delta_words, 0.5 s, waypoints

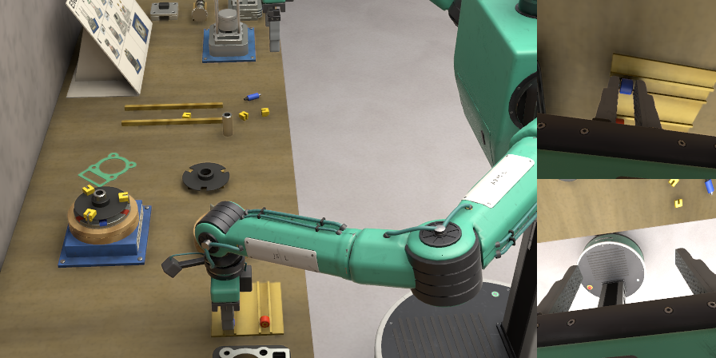R 0 783 1569, 0 100 0, -8 0 100, 110. L -83 1054 996, 0 100 0, -3 0 100, 18. Camera 1082, -1 60 80, 100 1 0

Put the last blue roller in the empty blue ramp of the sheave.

R right 0 tipaway 0 L up 1 away 1 tipaway 0 close 8
